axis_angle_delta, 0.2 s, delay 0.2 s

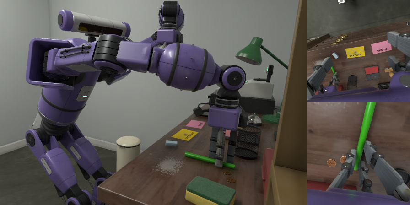R 774 -167 22, 0 0 -100, 4 100 0, 14. L 480 91 275, 0 0 -100, 0 100 0, 128. Camera 838 -784 306, -42 88 -20, 90 44 4

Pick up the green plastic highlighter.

right position: -0.1 0.0 0.3; rotation: 0.27 -0.93 0.26 0.1; gripper: 0.0
left position: 0.3 -0.3 -0.3; rotation: -0.90 0.28 -0.34 0.8
